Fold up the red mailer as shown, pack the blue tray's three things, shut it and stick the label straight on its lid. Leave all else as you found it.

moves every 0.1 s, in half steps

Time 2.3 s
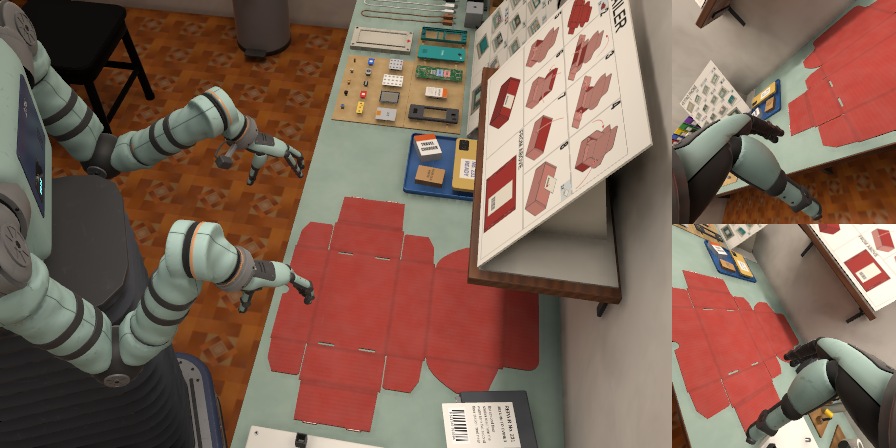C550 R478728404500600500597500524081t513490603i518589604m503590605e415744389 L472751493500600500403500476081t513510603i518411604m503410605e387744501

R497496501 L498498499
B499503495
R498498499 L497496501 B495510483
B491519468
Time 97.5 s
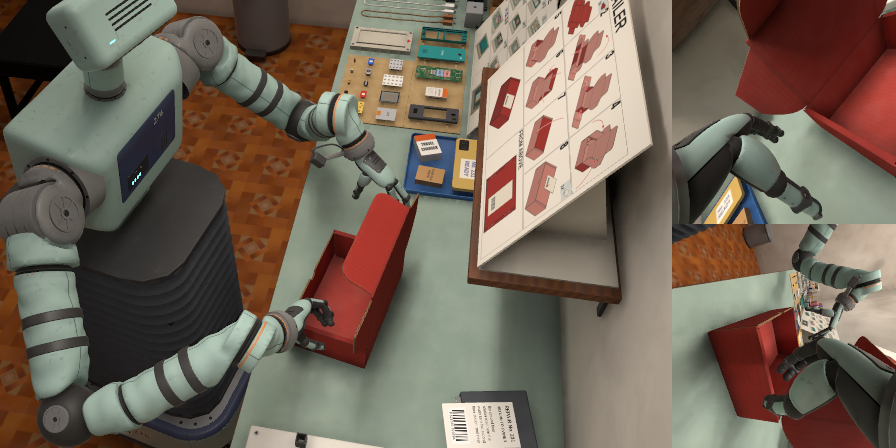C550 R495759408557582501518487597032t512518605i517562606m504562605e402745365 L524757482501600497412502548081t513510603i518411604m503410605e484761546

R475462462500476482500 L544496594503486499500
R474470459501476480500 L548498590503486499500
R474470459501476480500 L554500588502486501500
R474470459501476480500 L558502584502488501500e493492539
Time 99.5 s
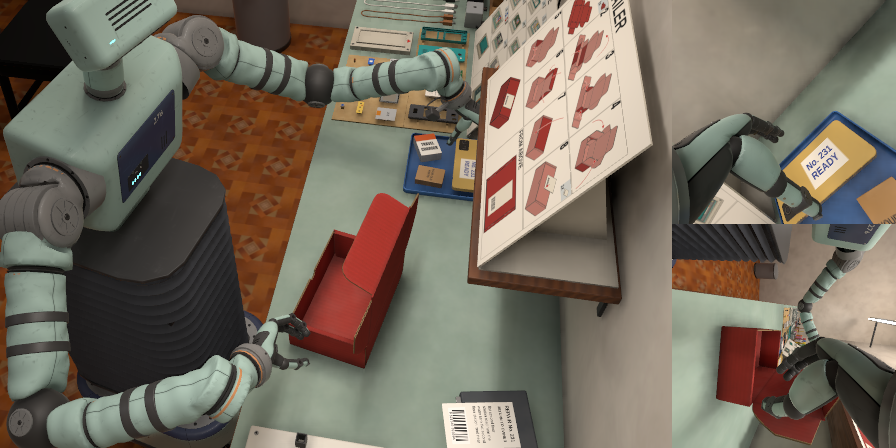C550 R488750395571568519488485598034t512517605i517563606m503563606e392743363 L577763527500600500402500518081t513510603i518411604m503410605e492748559

L498548499
L497552501
L497546501
L497536501
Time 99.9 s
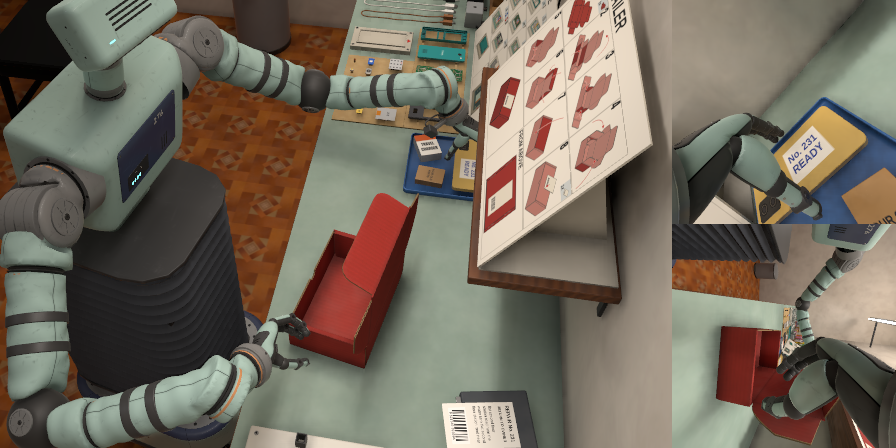C550 R488750395571568519488485598034t512517605i517563606m503563606e392743363 L577775527499600500402499518081t513510603i518411604m503410605e489751560

L497524501
L497512501
hold
hold
Lt500493501i500502501m500503500
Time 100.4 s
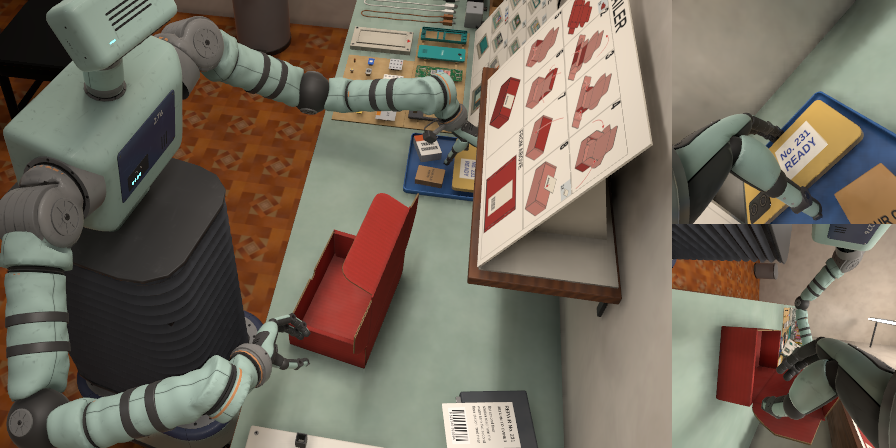C550 R488750395571568519488485598034t512517605i517563606m503563606e392743363 L577778527500600500402500518081t513510603i518411604m503410605e488753560

Lt500491501i500505501m500505500
Lm500505500
Lt500494500i500505500m500505500
Lt499495500i500505500m500505500
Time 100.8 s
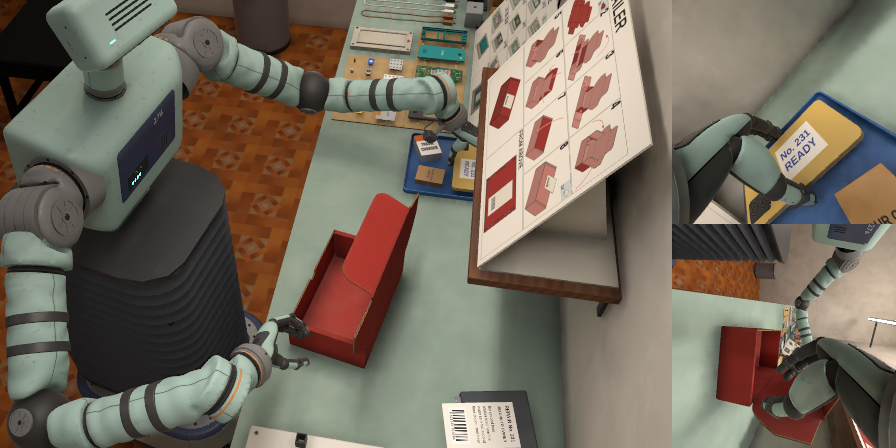C550 R488750395571568519488485598034t512517605i517563606m503563606e392743363 L577778527500600500402500518071t513501604i517417605m504417605e488753560

Lt499494500i500505500m500505500
Lt500499500i500499500m500505500
Lt500491501i500505501m500502500
Lt501482500i500510501m500504500
Lt501475499i500515501m500506500
Lm500507500
Li500515501m500508500
hold
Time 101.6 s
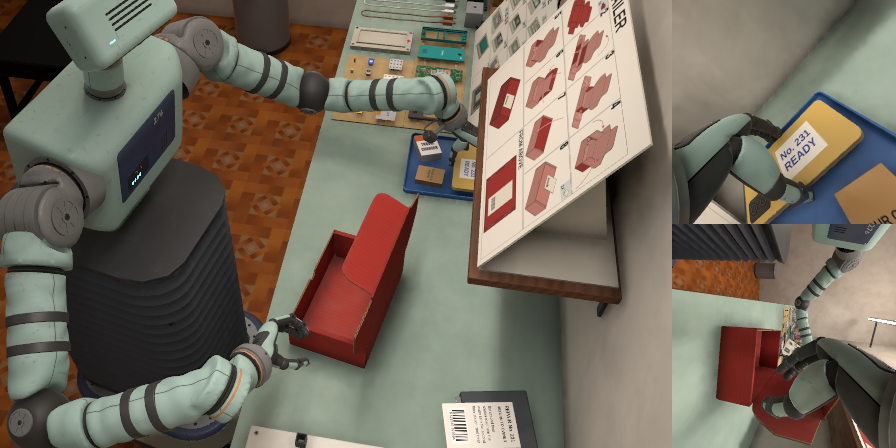C550 R488750395571568519488485598034t512517605i517563606m503563606e392743363 L577778527500600500402500518067t513498605i518419605m504418605e488753560

L499488502
L497478501
L497466501
L497454501
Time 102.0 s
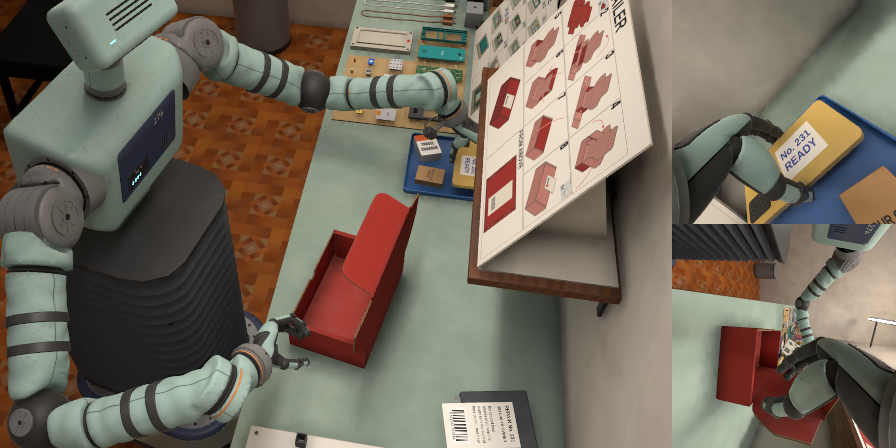C550 R488750395571568519488485598034t512517605i517563606m503563606e392743363 L577774527500600500402500518067t513498605i518419605m504418605e489752560

L498436499
L500430500
L499456502
L497482501
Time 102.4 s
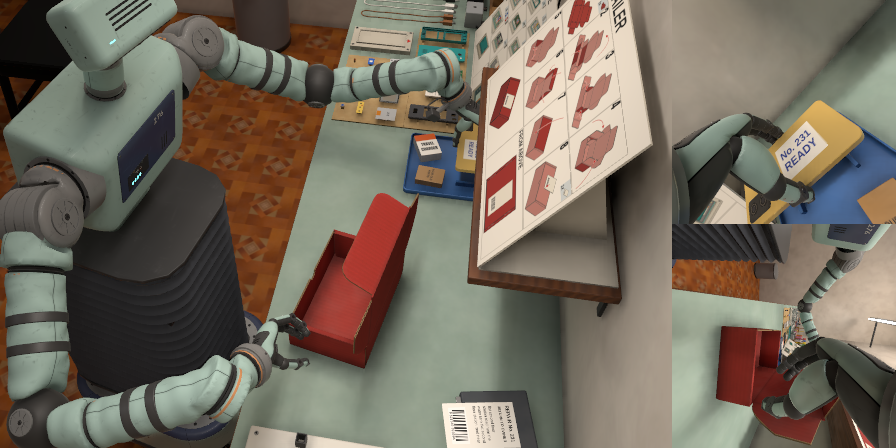C550 R488750395571568519488485598034t512517605i517563606m503563606e392743363 L577763527500600500402500518067t513498605i518419605m504418605e492748559

hold
hold
L462488478500504500500
L424478456500506500500
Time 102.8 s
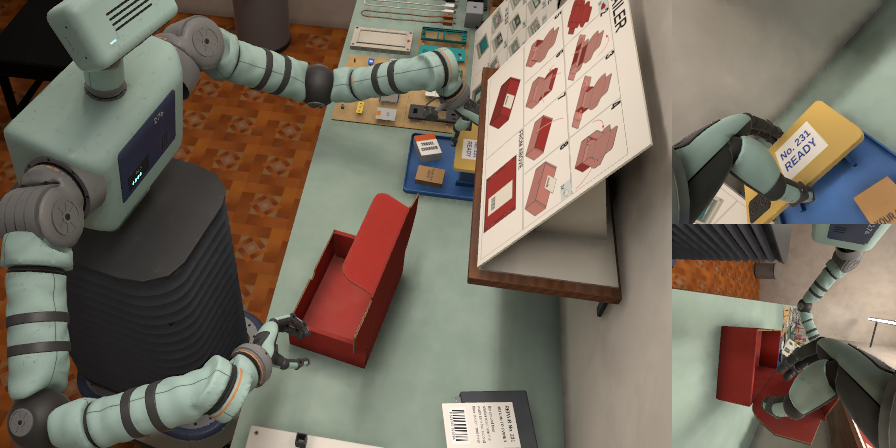C550 R488750395571568519488485598034t512517605i517563606m503563606e392743363 L574762525500600500402500519067t513498605i518419605m504418605e491749560

L412476448498506499500
L410478447500506500500
L410484447500506500500e479532480
L412488448499508502500
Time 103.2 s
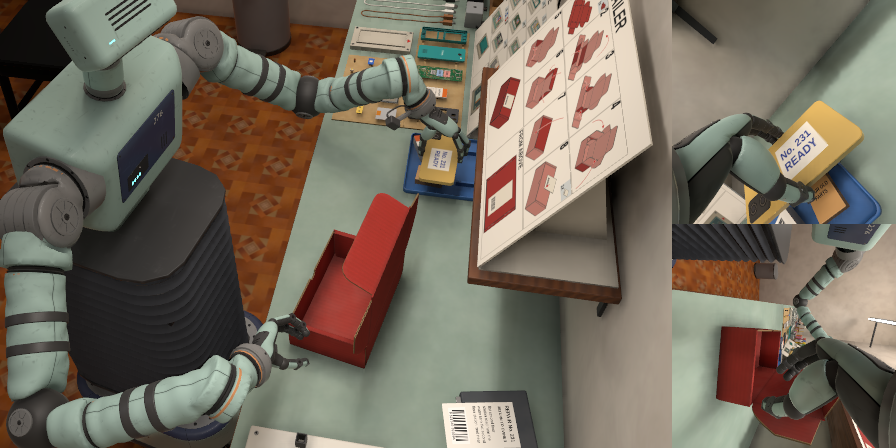C550 R488750395571568519488485598034t512517605i517563606m503563606e392743363 L555758514501600500403501523067t513498605i518419605m504418605e485757558

L413490446499508502500
L413492446501506503500t502477498i499515501
L414492440501506503500
L419494434499506502500
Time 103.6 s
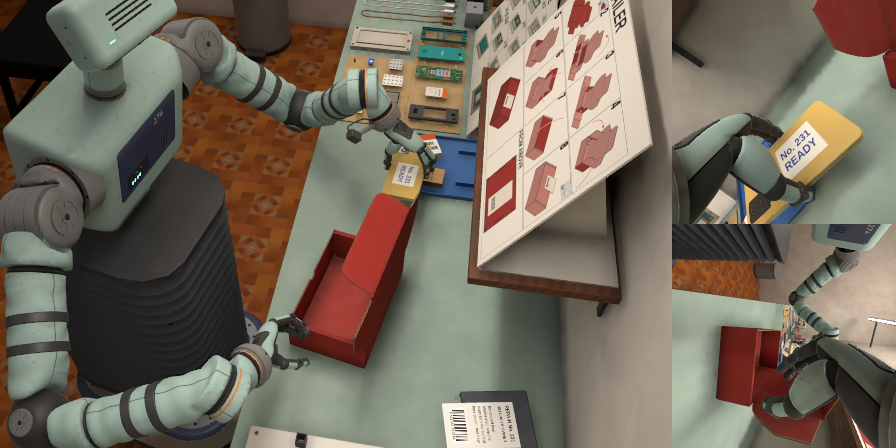C550 R488750395571568519488485598034t512517605i517563606m503563606e392743363 L536757501501600500404500528067t513498604i518419605m504419605e481762553

L431494424499506502500
L442494416499506502500e500510435
L454496411e500504426
L461496406500504500500e501498424
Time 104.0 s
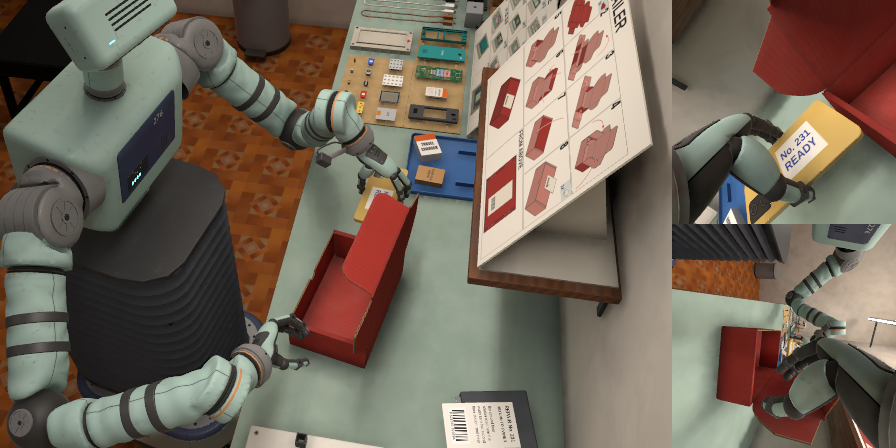C550 R488750395571568519488485598034t512517605i517563606m503563606e393743363 L523757483500600500405500531067t514498604i518419605m503419605e481764540

L464494405500504500500e503494425
L464494407
L464496407497504501500e512478441
L464494407e534458461
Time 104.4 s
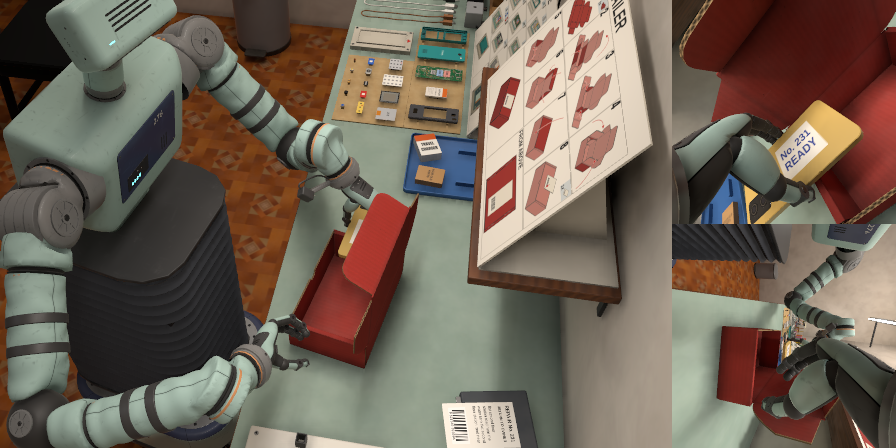C550 R488750395571568519488485598034t512517605i517563606m503563606e393743363 L516757462500600500406500534067t514498604i518419605m503419605e481762524

L464496407498504499500e537448463
L467502411e534448461
L472528427499502502500e519466472
L479558444499502502500e505490487
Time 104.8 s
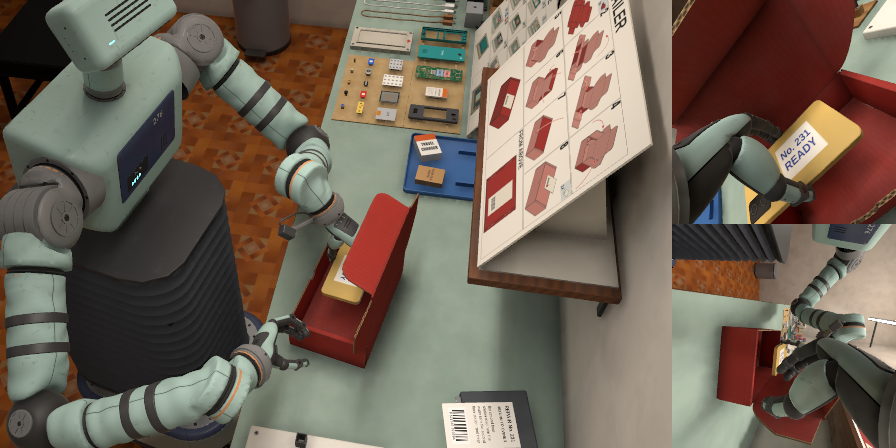C550 R488750395571568519488485598034t512517605i517563606m503563606e392743363 L509760442500600501406500535067t514498604i518419605m503419605e487752516

L489578465e497506505
L497586485e495512518
L499568497
L501544503t500483500i499511501m500506500
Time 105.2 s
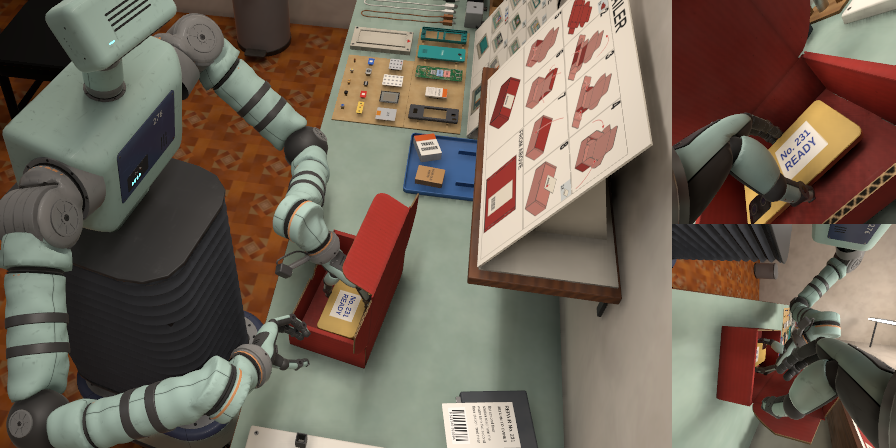C550 R488750395571568519488485598034t512517605i517563606m503563606e392743363 L507777437500600501407500536067t514498604i517419605m503419605e486754517

L500520504t500494500i500504500m500502500
Lt500501500i500499500m500499500
Lt500501500i500499500m500498500
Lt500501500i500498500m500498500
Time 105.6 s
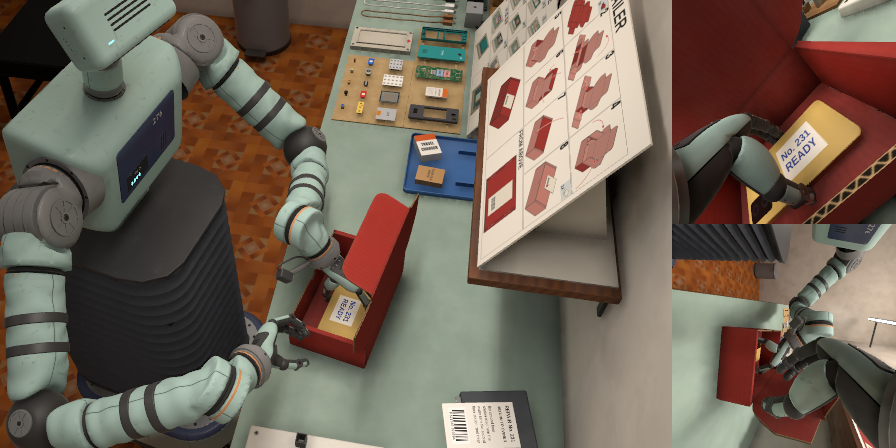C550 R488750395571568519488485598034t512517605i517563606m503563606e392743363 L507780437500600500407500536071t513500604i517417605m503417605e486755518

Lt500501500i500498500m500497500
Lt500506500i500496500m500494500
L499498502t500509499i500495499m500492500
Lt500507500i500497500m500493500
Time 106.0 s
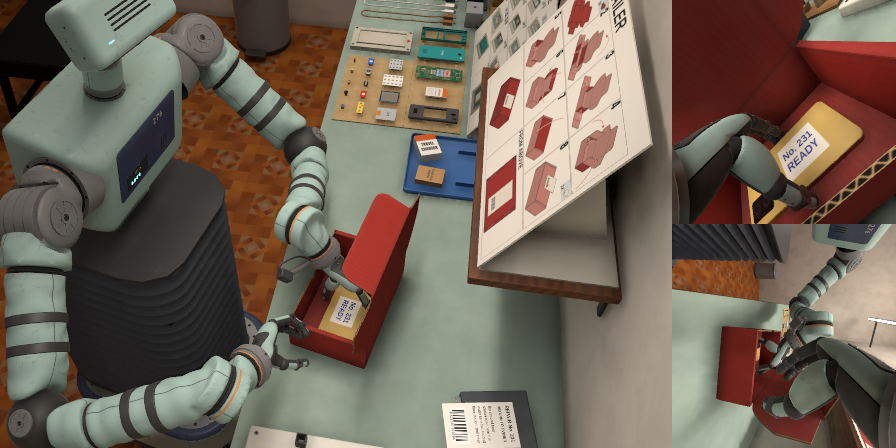C550 R488750395571568519488485598034t512517605i517563606m503563606e392743363 L508780437500600500407500536081t513506604i517413605m503412605e486755518

Li501500500m500495500
Lt499500501i500501501
hold
hold
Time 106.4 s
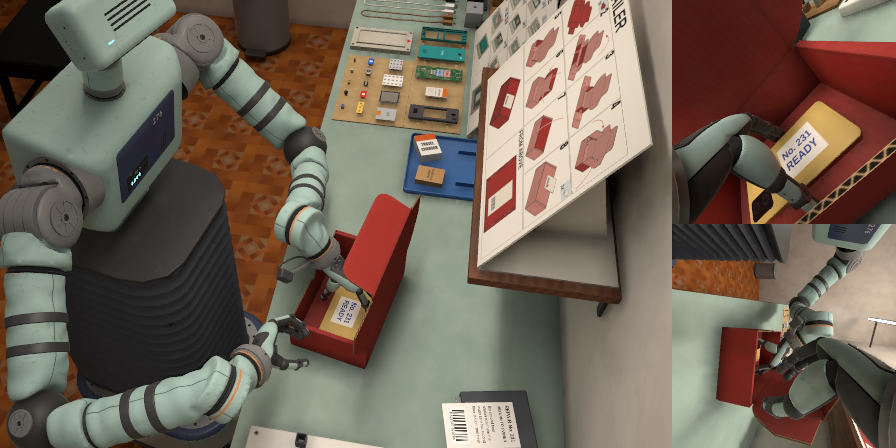C550 R488750395571568519488485598034t512517605i517563606m503563606e392743363 L508780437500600500407500536081t513509603i518413605m503407605e486755518

Lm500501500
hold
Lt500500501m500502500
hold
L498496504m500502500
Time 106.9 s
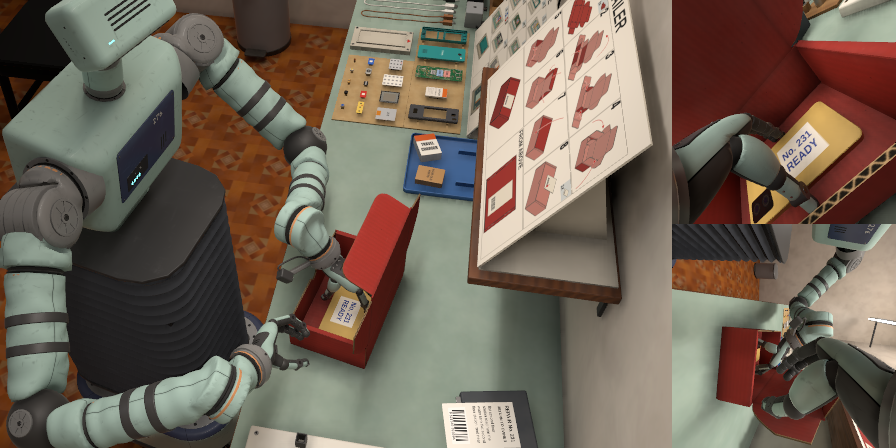C550 R488750395571568519488485598034t512517605i517563606m503563606e392743363 L508780437500600500407500536081t513508604i518415605m503409605e486755518

hold
hold
L499452506
L499410511m500502500
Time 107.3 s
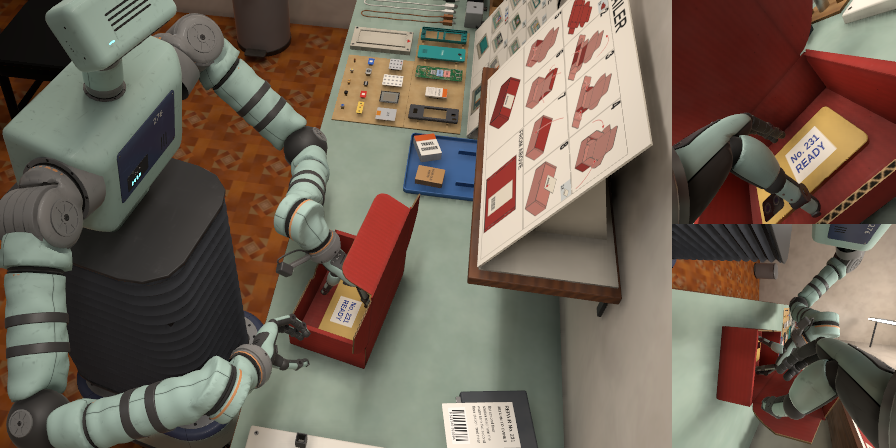C550 R488750395571568519488485598034t512517605i517563606m503563606e392743363 L508773438500600500407500536081t513508604i518415605m503410605e486754518

L501400521500504500500m500503500e514480487
L507410535500508500500e519480503
L518440561500516500500
L528472586500524500500t500498501i500501500m500503500
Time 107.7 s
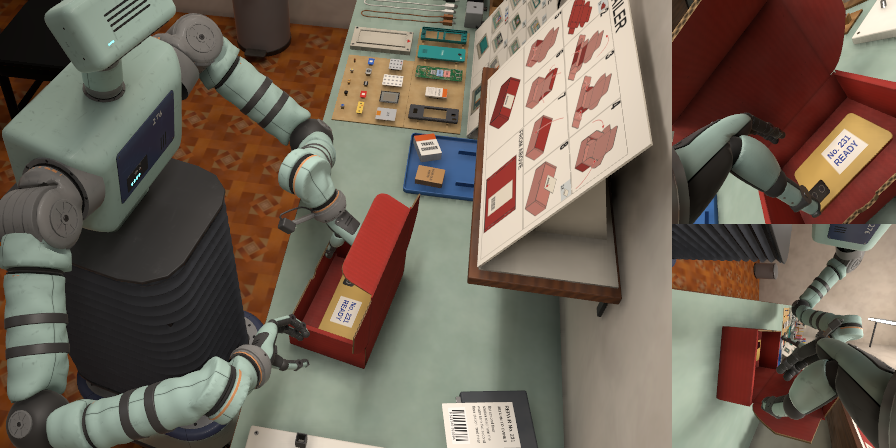C550 R488750395571568519488484598034t512517605i517563606m503563606e393743363 L510758447500600500410500545081t513508604i518415605m503413605e489752520

L533490598500526500500t500494501m500502500
L534494601500528500500t500489503i500503501m500503501
L532494600502528501500t500499500i500497499m500501500
L533494598502526501500t500495501i500499500m500503500
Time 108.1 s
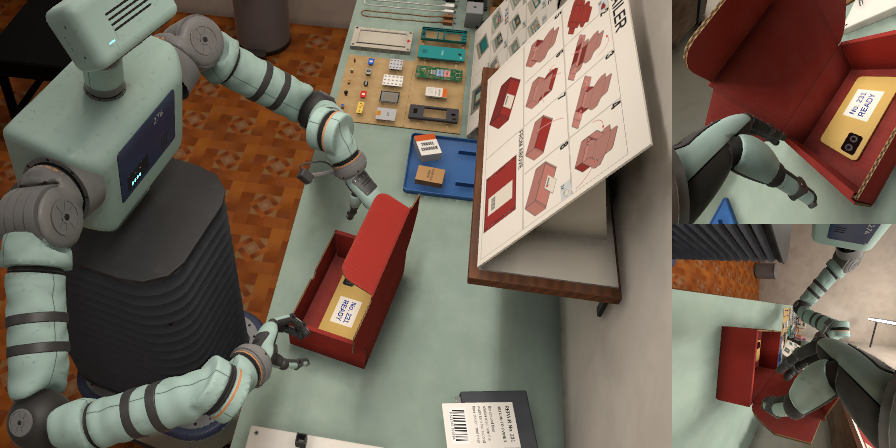C550 R488750395571568519488485598034t512517605i517563606m503563606e392743363 L518757469500600500422500562073t513502605i517418606m503416605e492752543

L533494598500526500500t500490502i500504501m500505500
L530494599501526498500t500486502i500507501m500506500e477502587
L527496600501524498500t500507499i500496499m500498500e471504577
L527498601500524500500e469500574
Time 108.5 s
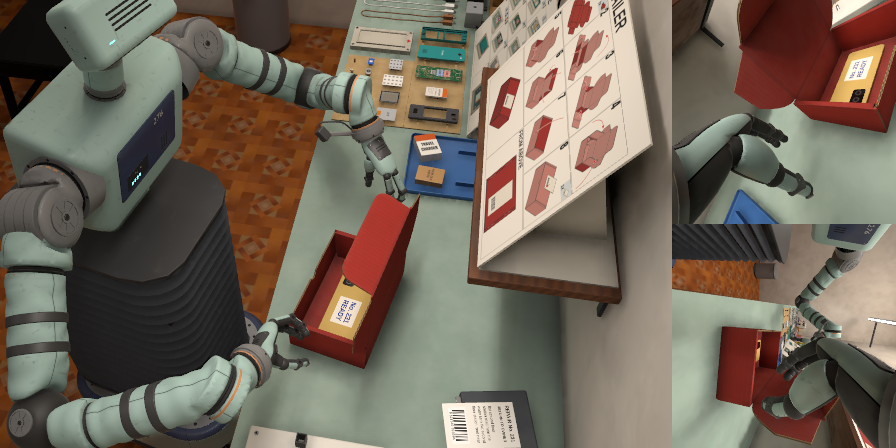C550 R488750395571568519488485598034t512517605i517563606m503563606e392743363 L525756490500600499435501576066t513497607i517420607m503419605e487753563

L522500601502522501500e467496568
L520502600502520501500m500498500e466496561
L519504600502518501500e464496556
L518502601501516498500e465494550
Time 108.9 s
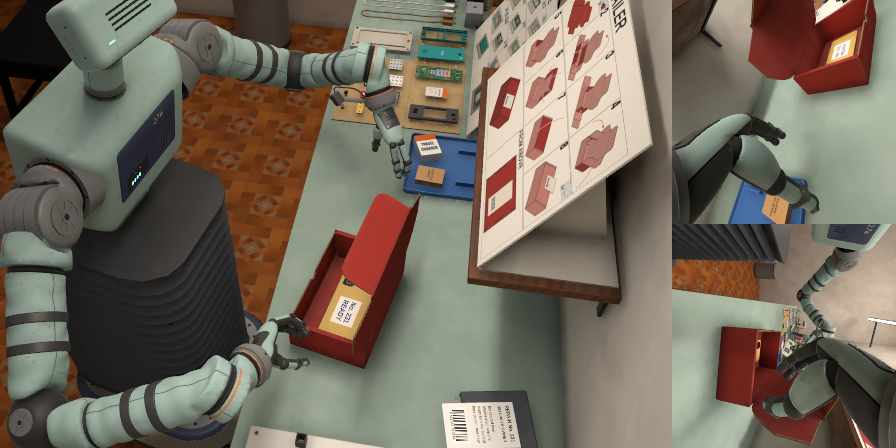C550 R488750395571568519488485598034t512517605i517563606m503563606e392743363 L530757513500600499448501585078t513506605i517415606m503416605e479752578

L518502601501516498500e468494544
L516504600502518501500e472492537
L516504600502518501500e477488531
L519504598503518499500e484486526
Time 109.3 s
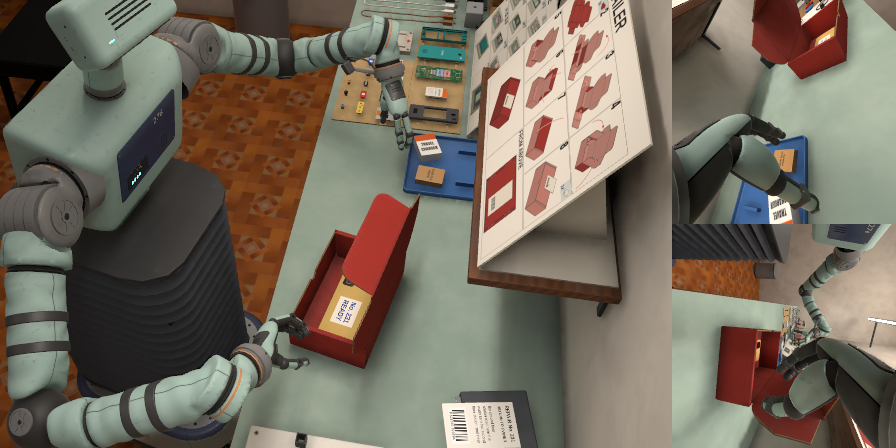C550 R488749395571568519488485598034t512517605i517563606m503563606e393743363 L534758535500600499459501591078t513506605i517415606m503416605e472750587

L538510580503522499500e511484505
L559516555502526501500e539482482
L578520515502526501500e565482452
L582522484503524499500e575482433
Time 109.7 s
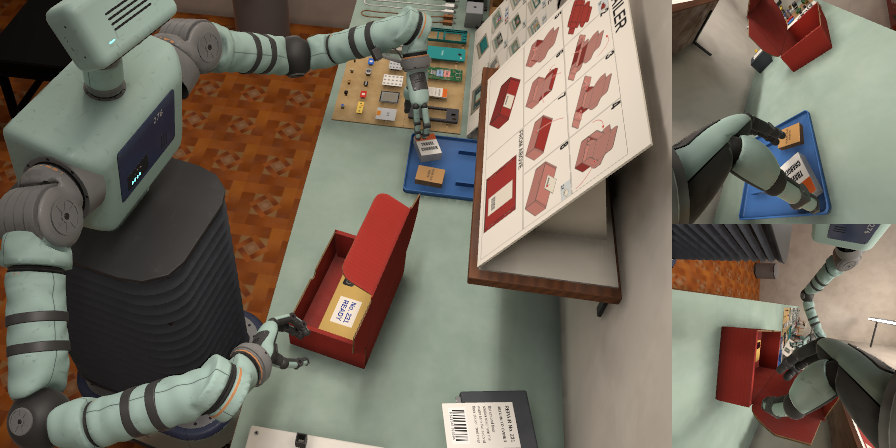C550 R488750395571568519488485598034t512517605i517563606m503563606e393743363 L548763544499600499478501597078t513506605i517415606m503416605e478747584

L551512479503514499500
L514502489
hold
L496496500501500498500
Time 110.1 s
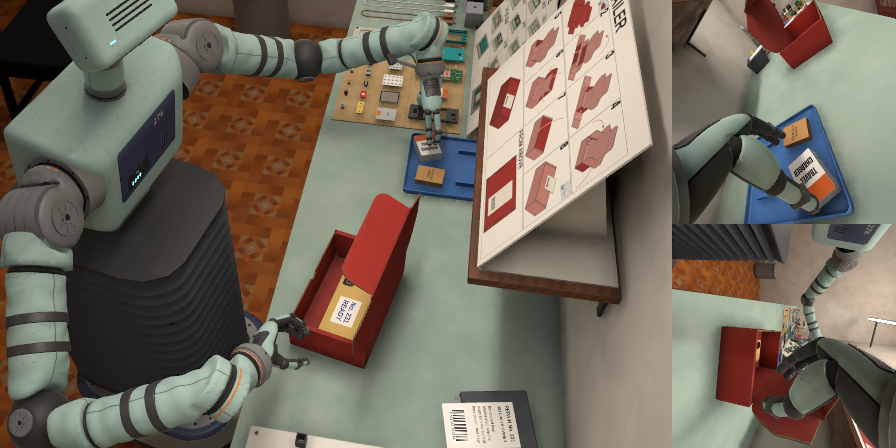C550 R488749395571568519488485598034t512517605i517563606m503563606e392743363 L552764542500600499481500598078t513506605i517415606m503416605e484745579

L498498499501498498500t500497500m500502500
L501500498500486500500t500495500i500502500m500505500
L501500498500472500500
L501498498500466500500t500496500i500502500m500504500
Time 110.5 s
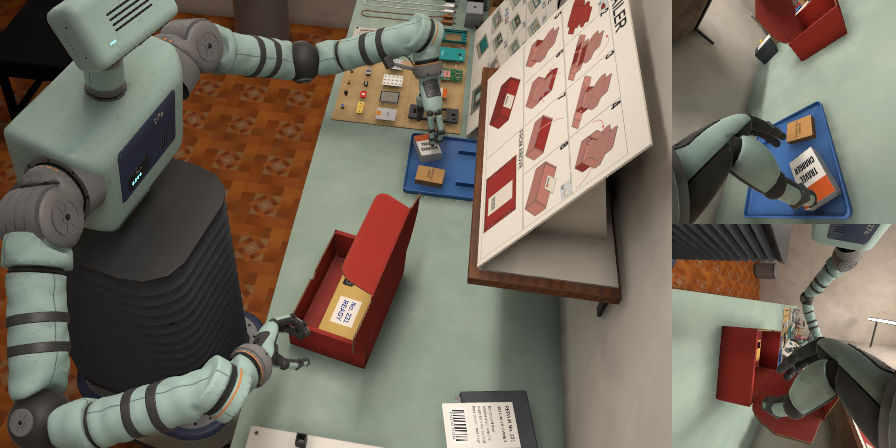C550 R488750395571568519488485598034t512517605i517563606m503563606e393743363 L553764542500600500468500595070t513501605i517418606m503420605e483747579

L500500500500464500500t500498500i500503500
L500500500500464500500
L501500498500464500500i500503500m500501500e486518497
L501502498500464500500t500499500i500498500
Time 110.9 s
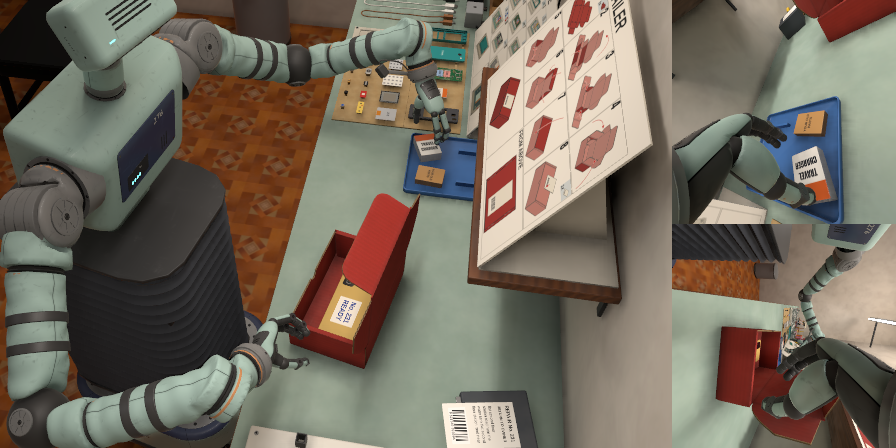C550 R488750395571568519488485598034t512517605i517563606m503563606e393743363 L553765541499600500443500582066t513500605i517421606m503422605e479750580

L502502501501464498500t500494500i500501500m500502500
L502500501501466498500t500501500i500500499m500500499
L500500500500466500500t500497500i500502500m500501500
L500500500500464500500t500503500i500501500m500499500
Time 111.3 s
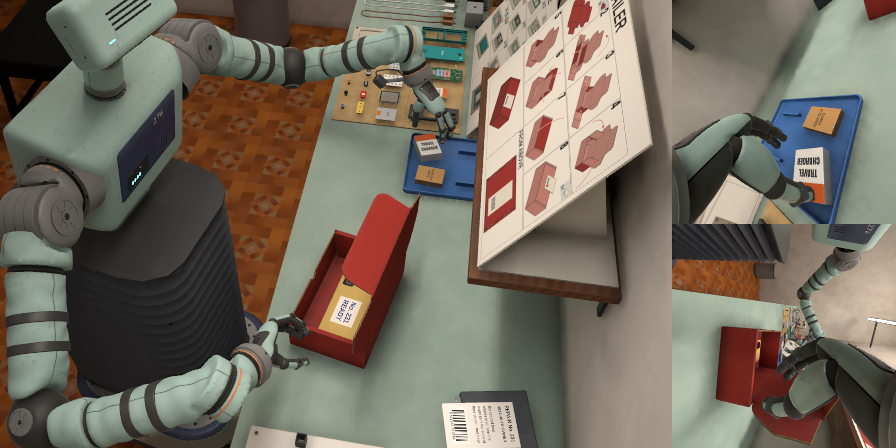C550 R488750395571568519488485598034t512517605i517563606m503563606e393743363 L554766541500600500423500564063t513497605i517421606m503422605e476752581

L500502500500464500500e493514492
L501500498498466499500t500502500
L503500499500466500500
L500500500500464500500
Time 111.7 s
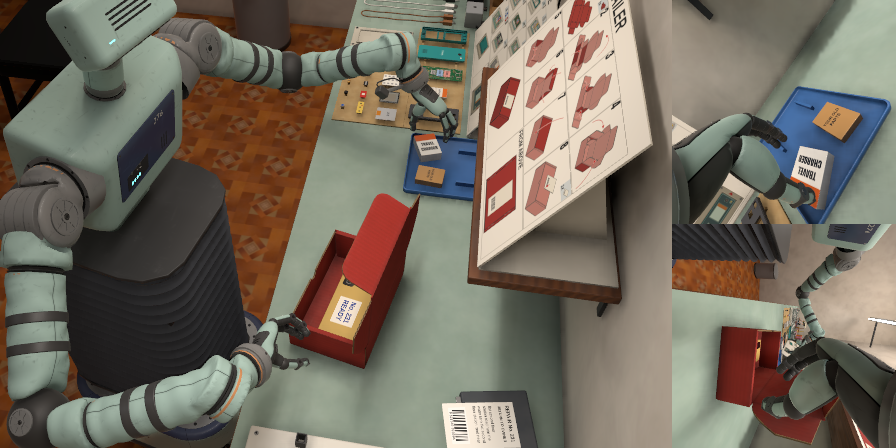C550 R488750395571568519488485598034t512517605i517563606m503563606e393743363 L555767541500600500409500540065t513499605i517422606m503422605e475754580

L500500500501464498500
L500500500500466500500
L502500501500466500500
L502500501500464500500
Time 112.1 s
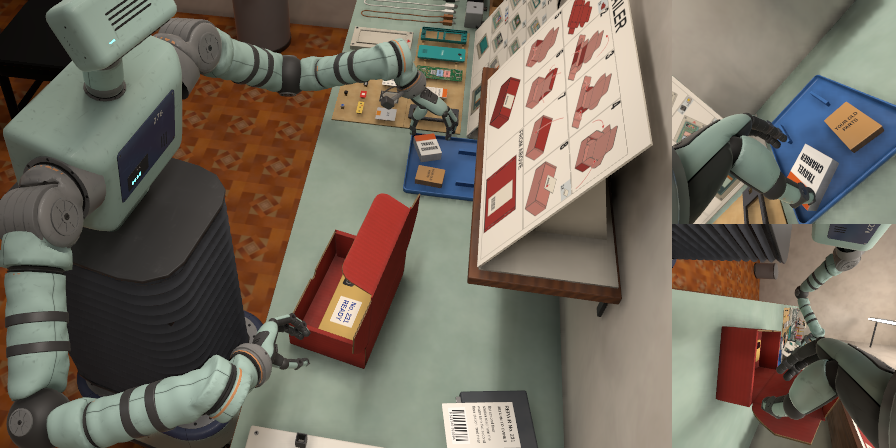C550 R488750395571568519488485598034t512517605i517563606m503563606e393743363 L555767541500600500401500514065t513499605i517422606m503422605e475756578

L500500500500464500500e508512475
L500500500500464500500
L500504500500466500500
L500522500502474501500
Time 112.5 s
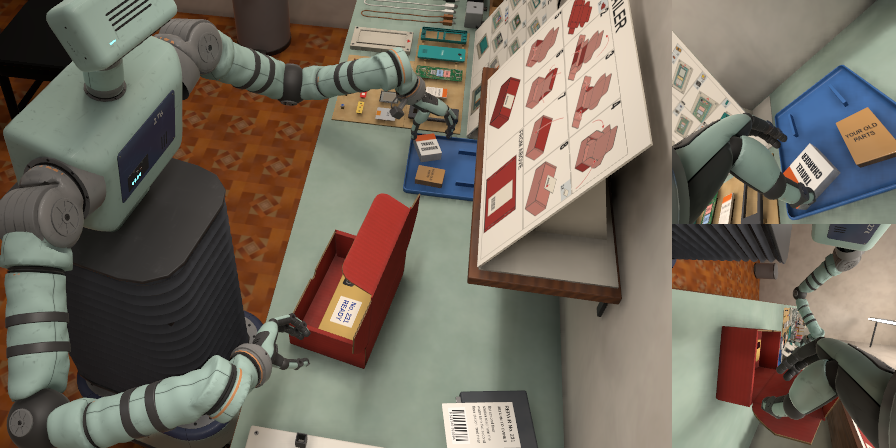C550 R488750395571568519488485598034t512517605i517563606m503563606e393743363 L556769541500600499401500488065t513499605i517422606m503422605e476758574

L500542500502482501500
L500546500500490500500
L498538499
L497522501
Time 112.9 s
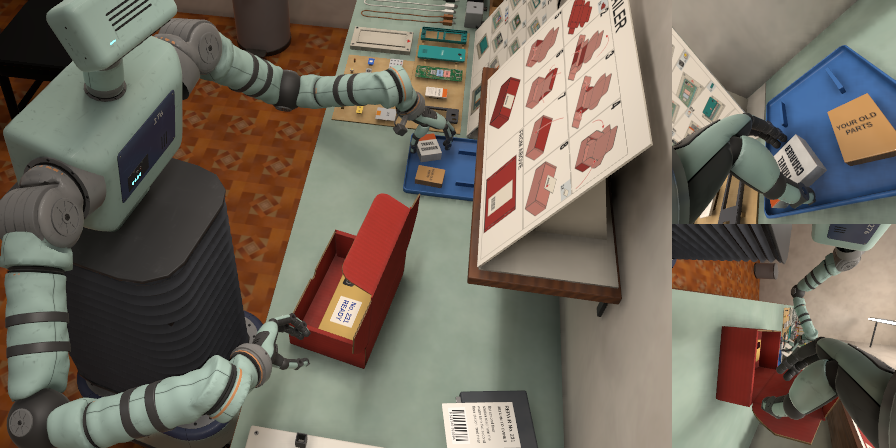C550 R488750395571568519488485598034t512517605i517563606m503563606e393743363 L556779541499600500402499482065t513499605i517422606m503422605e473761572

hold
hold
Lt500499500m500503500
Lt500496500i500503500m500505500
Lm500505500
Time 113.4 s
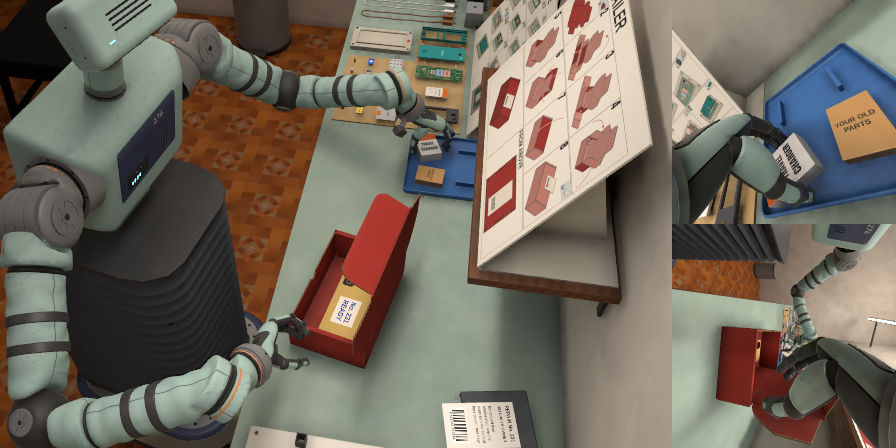C550 R488750395571568519488485598034t512517605i517563606m503563606e393743363 L556779541499600500402499482061t513497605i517423606m503425605e473762572

Lm500505500
Lt500497500i501502500m500505500
Lt500497500i501502500m500505500
Lt500496500i500503500m500505500
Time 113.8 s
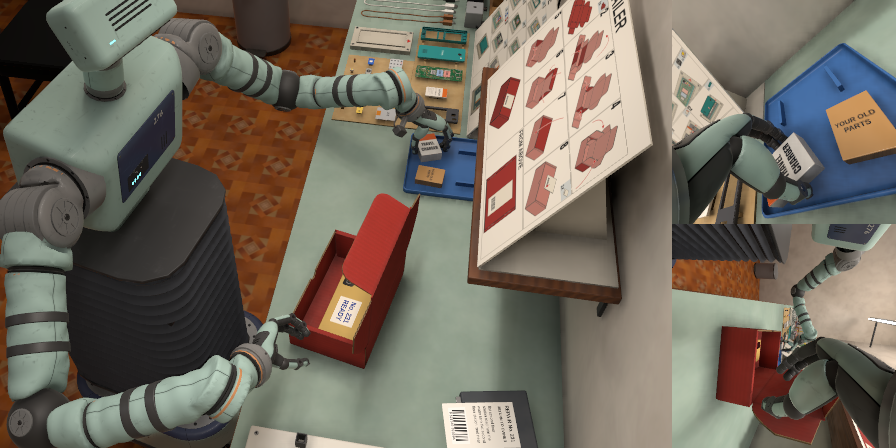C550 R488750395571568519488485598034t512517605i517563606m503563606e393743363 L556779541500600500402499482053t513494605i518426606m504431605e473762572

Lm500505500
Lt500497500i500503500m500505500
Lt500496500i500503500m500505500
Lt500501500m500499500
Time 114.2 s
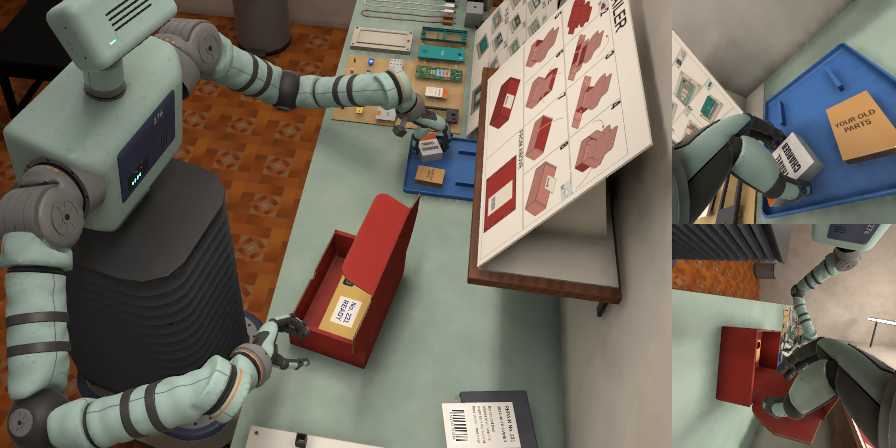C550 R488750395571568519488485598034t512517605i517563606m503563606e393743363 L556779541500600500402499482048t513492605i518429606m503435606e473762572

Li500503500m500499500
Li500503500
Li500504500
Li500505500
Li500506500
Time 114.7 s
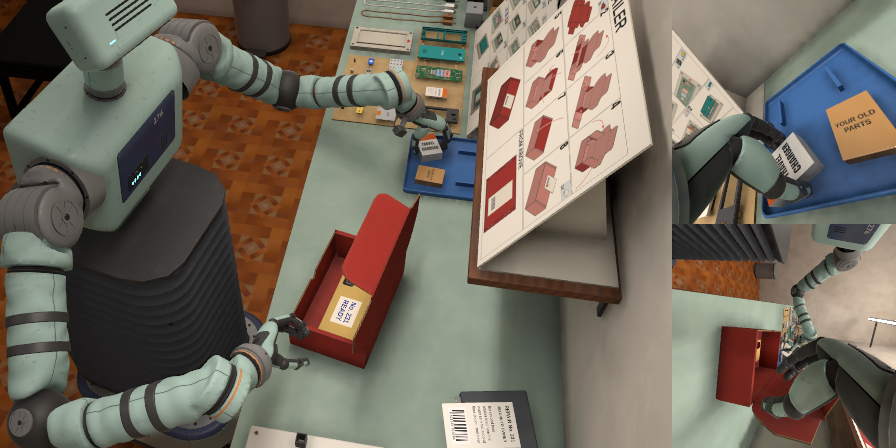C550 R488750395571568519488485598034t512517605i517563606m503563606e393743363 L556779541500600500402499482047t513494605i518434606m503434606e473762572

Li500506500
Lt500496500i500502500m500502500
Lt500490500i500503499m500503499
Lt501486499i500505498m500504499
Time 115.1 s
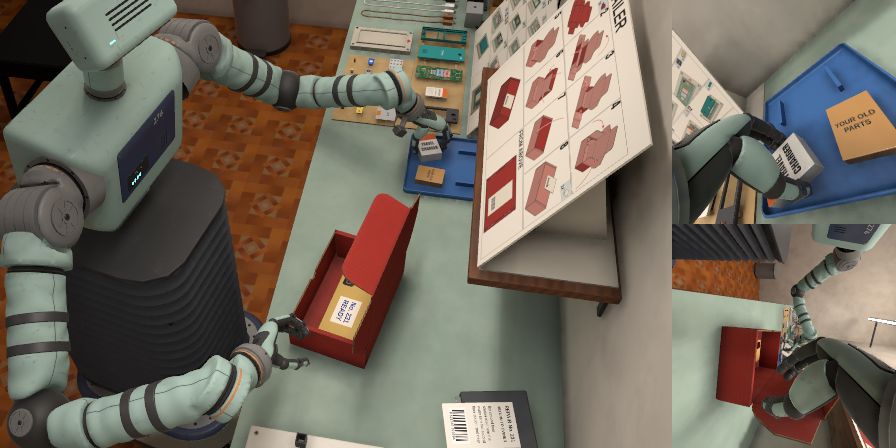C550 R488750395571568519488485598034t512517605i517563606m503563606e393743363 L556779541500600500402499482045t513492605i518436606m503435605e473762572

Lt501488499i500507498
Li500509499m500504499
hold
L497490501
L497480501t501489499
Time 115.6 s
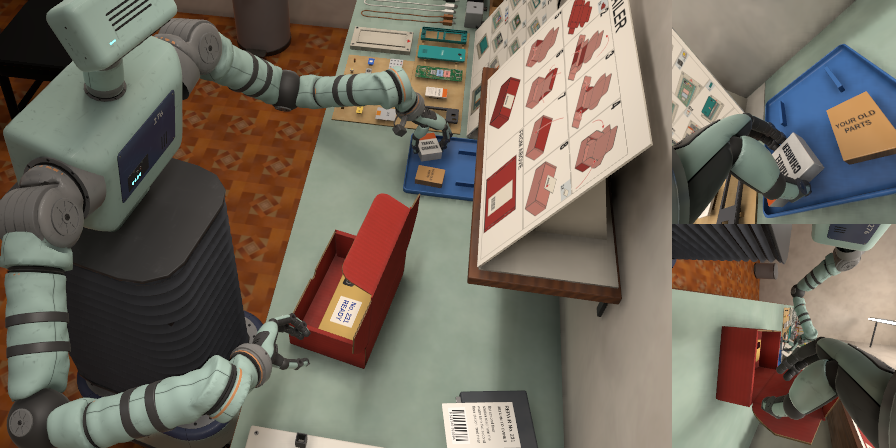C550 R488750395571568519488485598034t512517605i517563606m503563606e393743363 L556778541499600500402499482044t513492605i518436606m503436605e473761572

L499464502
L499452502
L497440501
L498436499
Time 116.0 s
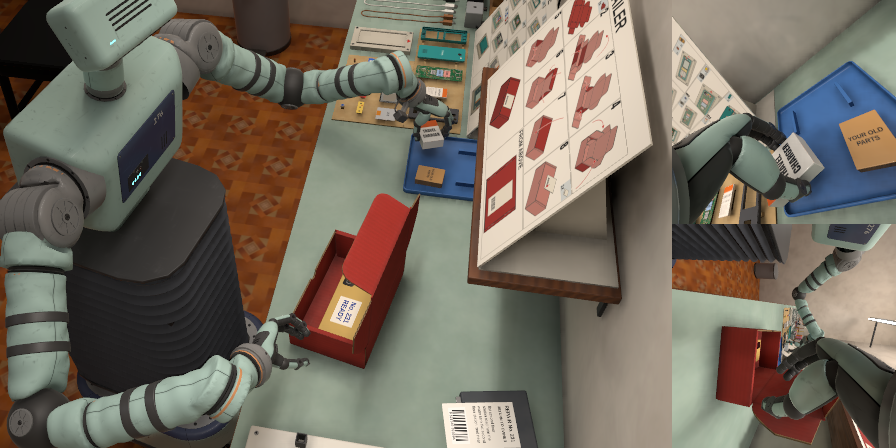C550 R488750395571568519488485598034t512517605i517563606m503563606e393743363 L556767541500600500402500482044t513492605i518436606m504436605e476759571

L500458500
L499484502
L497494501
L497496501
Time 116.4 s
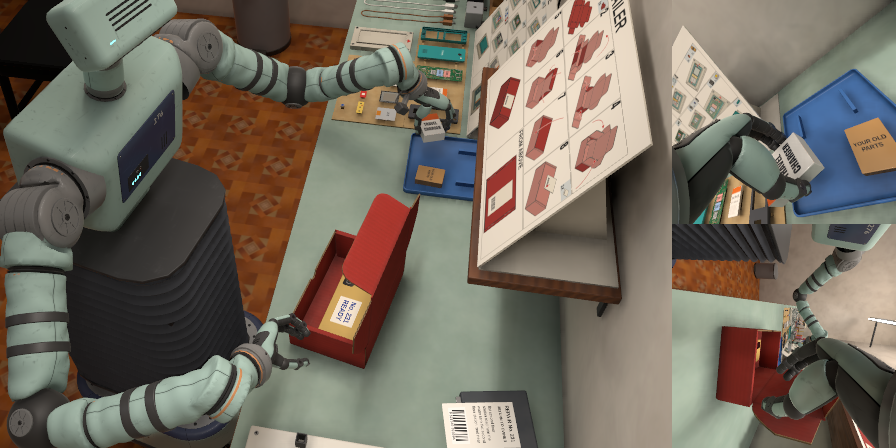C550 R488750395571568519488485598034t512517605i517563606m503563606e393743363 L556764541499600500402499482044t513492605i518436606m504436605e479758570

L494496495501502498500
L472490467501508498500
L448484439500514500500
L438484428499516502500
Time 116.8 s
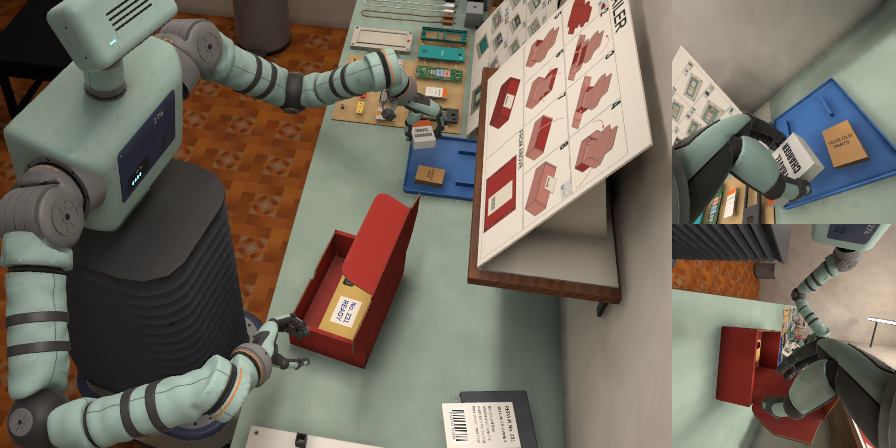C550 R488750395571568519488485598034t512517605i517563606m503563606e393743363 L549762532500600500401500489044t513492605i518436606m503436605e478760568

L436484424500518500500
L436482424500518500500
L437482425499518502500
L438484423499518502500
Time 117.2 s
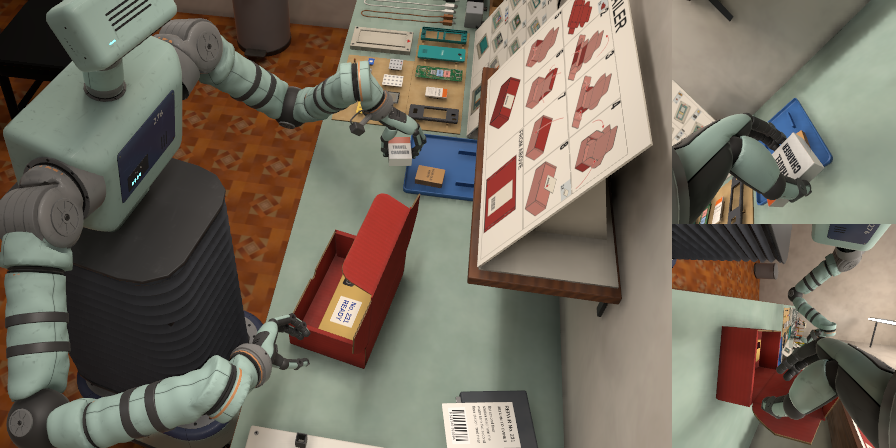C550 R488750395571568519488485598034t512517605i517563606m503563606e393743363 L535759516500600500400500502044t513492605i518436606m504436605e477764560

L442484421499518502500e514498469
L455484414499518502500e534472491
L468486409499518502500e553452498
L476490407499518502500e551456479
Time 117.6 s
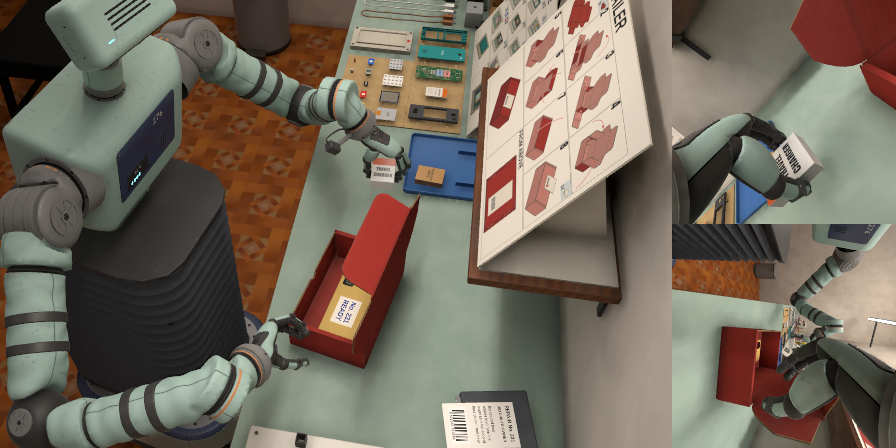C550 R488750395571568519488485598034t512517605i517563606m503563606e393743363 L527757496500600500401500516044t513492605i518436606m504436605e483759556

L479492406499514502500e540472453
L474492406497512501500e535470449
L467494407498510499500e529476443
L464496409500508500500
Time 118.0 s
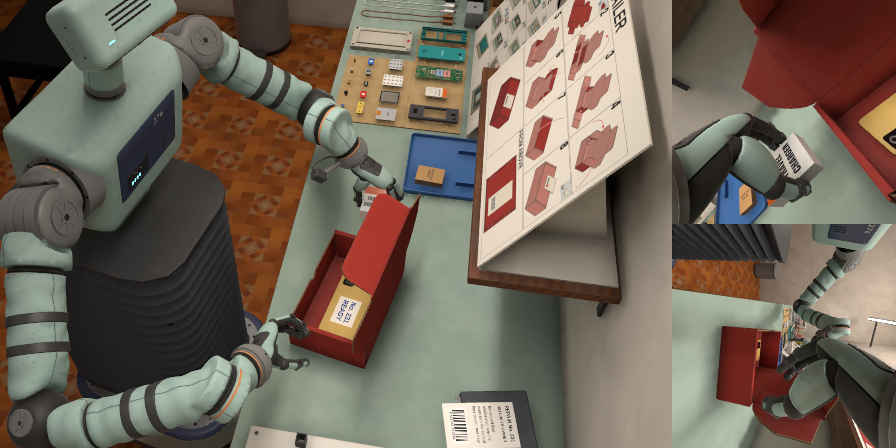C550 R488750395571568519488485598034t512517605i517563606m503563606e392743363 L521756475500600501403500524044t513492605i518436606m504436605e491753545

L464496409499508502500
L464494407497508501500
L464496409498508499500
L464496412498508499500
